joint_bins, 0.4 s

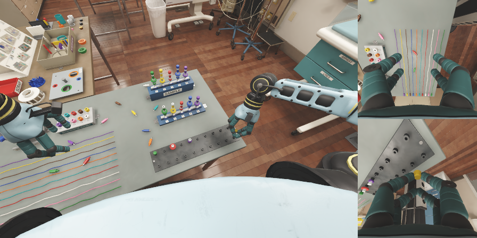R joints 60 80 -82 116 -80 83 -25, 302 -294 87, -37 23 -90, -52 -85 0, 8, tips 19 -11 129, 19 13 131, -19 4 130, -19 -5 130. L joints 81 91 -67 139 -79 99 -121, 314 303 254, 0 0 -100, -98 -19 0, 61, tips 18 38 131, 19 -39 131, -19 -38 131, -19 38 131. Torso joints 776. Base. Head -10 60. Camera 117 -12 609, 49 -9 -87, -17 -99 0

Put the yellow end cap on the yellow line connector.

157 80 123 117 138 139 170 0 128 128 128 128 128 128 128 128 128 128 128 128 128 128 128 128 128 128 128 138 128 128 128 128 128 128 128 128 128 128 128 128 128 128 128 128 128 128
